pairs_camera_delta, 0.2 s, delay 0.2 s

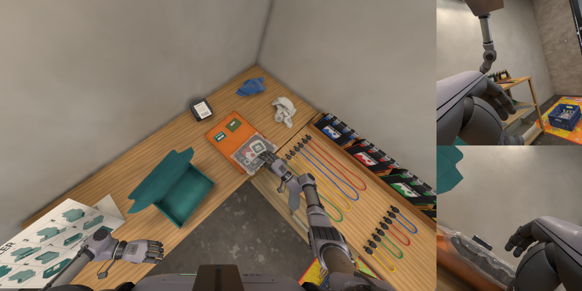R 261 89 863, -57 -35 74, -39 -68 -62, 64, tips 15 7 124, 24 87 125, 5 87 125, -14 87 122, -36 87 110. L -273 499 639, 56 60 58, -83 35 44, 30, tips 15 -24 124, 23 -70 125, 5 -69 125, -13 -69 122, -33 -71 109. Base. Head 0 69. Camera 1685, 0 -36 -93

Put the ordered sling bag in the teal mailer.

R: position x=-19 y=-19 z=+8 rotation rx=-0.4 ry=+0.2 rz=-0.2 grip=+1 thumb thumb_x=+0 thumb_y=+0 thumb_z=+0 index index_x=+0 index_y=+0 index_z=+0 middle middle_x=+0 middle_y=+0 middle_z=+0 ring ring_x=+0 ring_y=+0 ring_z=+0 little little_x=+0 little_y=+3 little_z=-1 | L: position x=+0 y=+0 z=+0 grip=+1 thumb thumb_x=+0 thumb_y=+0 thumb_z=+0 index index_x=+0 index_y=+0 index_z=+0 middle middle_x=+0 middle_y=+0 middle_z=+0 ring ring_x=+0 ring_y=+0 ring_z=+0 little little_x=+0 little_y=+0 little_z=+0 | base forward=+0 left=+0 turn_left=+0.0 | head pan=-0.1 tilt=+0.0
